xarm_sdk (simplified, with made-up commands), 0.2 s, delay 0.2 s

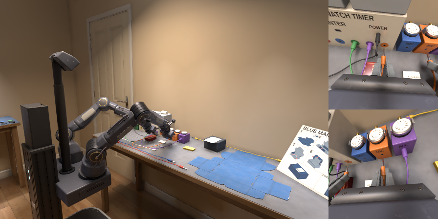R 654 -277 46, 64 20 -74, 1 -96 -26, 12. L 651 -126 46, 72 0 -70, 0 -100 0, 12. Base. Camera -456 -1138 560, 75 63 -20, 64 -77 1
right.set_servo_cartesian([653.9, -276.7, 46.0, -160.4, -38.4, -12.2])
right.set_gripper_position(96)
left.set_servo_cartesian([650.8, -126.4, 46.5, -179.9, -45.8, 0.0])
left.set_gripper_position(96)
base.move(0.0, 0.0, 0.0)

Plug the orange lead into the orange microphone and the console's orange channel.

right.set_servo_cartesian([672.7, -275.9, 46.4, -160.4, -38.4, -11.8])
right.set_gripper_position(1)
left.set_servo_cartesian([669.4, -126.5, 46.0, -179.7, -45.4, -0.1])
left.set_gripper_position(2)
